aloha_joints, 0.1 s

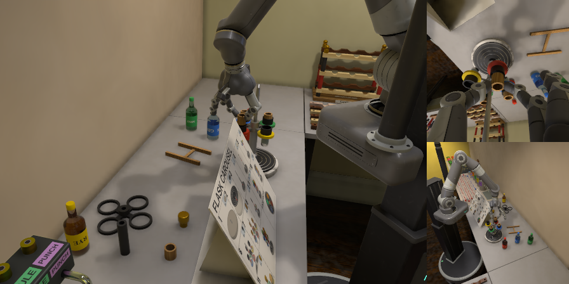R joints -70 26 -26 122 -26 47 15, 418 245 226, 19 -29 -94, 87 49 2, 23, tips 0 -24 175, 30 95 176, 0 22 177, -30 96 176. Torso joints 839. Base. Camera -480 758 660, 80 -37 -47, -40 -91 3
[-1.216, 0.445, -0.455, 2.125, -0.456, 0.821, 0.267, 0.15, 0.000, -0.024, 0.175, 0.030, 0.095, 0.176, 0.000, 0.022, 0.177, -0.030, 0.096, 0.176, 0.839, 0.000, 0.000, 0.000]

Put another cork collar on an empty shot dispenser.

[-1.214, 0.456, -0.451, 2.128, -0.451, 0.805, 0.275, 0.05, 0.000, 0.012, 0.157, 0.030, 0.096, 0.176, 0.000, -0.029, 0.147, -0.030, 0.096, 0.176, 0.839, 0.000, 0.000, 0.000]
